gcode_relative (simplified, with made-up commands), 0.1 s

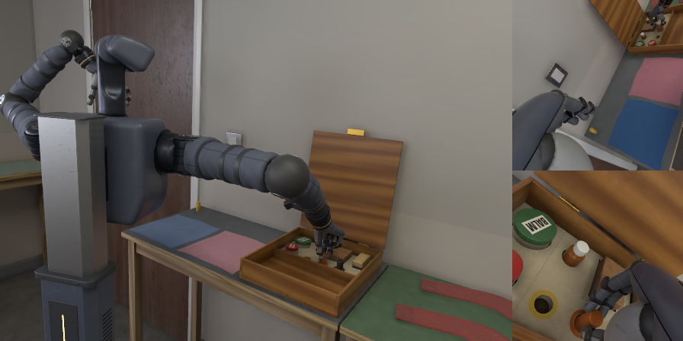R 276 -592 55, 1 -3 -100, 89 -45 2, 13, tips 15 32 124, 24 59 126, 7 59 125, -10 42 56, -22 42 51. L 300 181 483, -1 -4 -100, -47 88 -3, 96, tips 15 12 123, 21 -106 124, 4 -106 125, -13 -107 122, -28 -104 102. Base. Camera -856 -607 564, 95 21 -22, 23 -97 6

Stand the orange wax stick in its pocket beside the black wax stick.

T1 G91 G1 X0.0 Y-0.1 Z-1.5 A0.0 B0.0 C0.0 S0.1
